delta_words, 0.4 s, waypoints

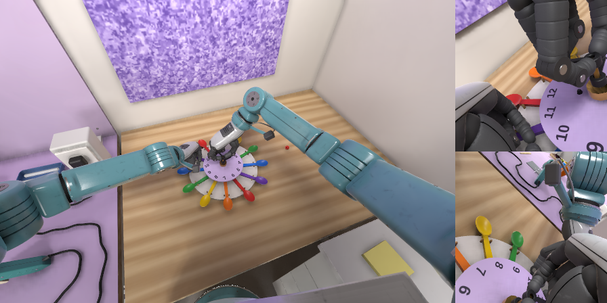R -18 519 393, -5 100 -2, -94 -6 -34, 2, tips 17 34 106, 18 58 108, 6 44 64. L -102 574 410, 23 97 4, -12 7 -99, 0, tips 18 -37 105, 19 -56 108, 7 -44 74. Base. Head -9 51. Camera 579, 0 77 63, 100 0 0

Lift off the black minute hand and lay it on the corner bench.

R right 26 up 24 away 8 cw 3 close 2t501507496i501492496m500501499 L left 2 down 22 near 4 tipnear 1 tipleft 1 open 8t499505504i497490505m500500500
